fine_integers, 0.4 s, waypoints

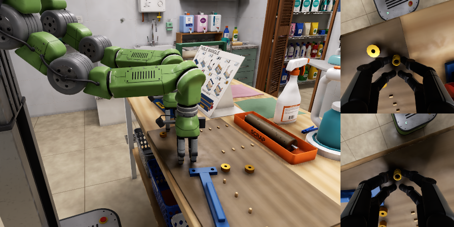R 417 -338 28, 0 0 -100, 35 94 0, 15, tips 19 -15 147, 18 16 147, -18 11 146, -18 -9 147. L 459 -123 28, 0 0 -100, 34 94 0, 16, tips 18 14 146, 18 -18 147, -18 -9 147, -18 9 147. Base. Camera 147 -877 443, 34 85 -40, 93 -38 -1
41664,-33768,2812,-5536,-30918,25,1490,1852,-1459,14677,1842,1631,14674,-1842,1117,14638,-1842,-895,14672,45923,-12272,2783,-5470,-30923,44,1595,1833,1364,14642,1842,-1831,14671,-1842,-902,14688,-1842,879,14681,0,0,0

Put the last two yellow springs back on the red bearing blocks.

41676,-33774,2828,-5537,-30919,28,1285,1852,-1369,14638,1842,1521,14626,-1842,559,14640,-1842,-428,14674,45919,-12269,2801,-5470,-30927,44,0,1832,54,14147,1842,84,13934,-1842,931,13825,-1842,-990,13813,-14,0,0
